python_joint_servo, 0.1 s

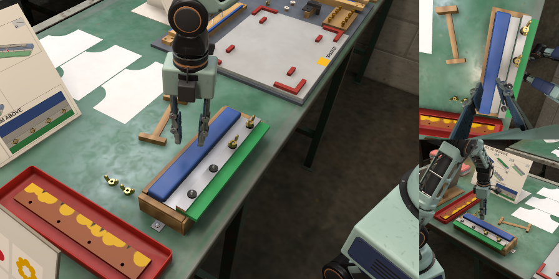R joints 0 34 30 105 -23 47 89, 471 189 943, -1 0 -100, -73 -68 1, 36. Torso joints 386. Base. Camera 12 571 1520, 51 -49 -70, -65 -75 5
arm.servo_j([0.000, 0.602, 0.522, 1.833, -0.395, 0.822, 1.546])
arm.gripper.move(0.036)
torso.move(0.386)
base.move(0.000, 0.000, 0.000)

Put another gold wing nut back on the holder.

arm.servo_j([-0.026, 0.718, 0.615, 1.675, -0.492, 0.918, 1.170])
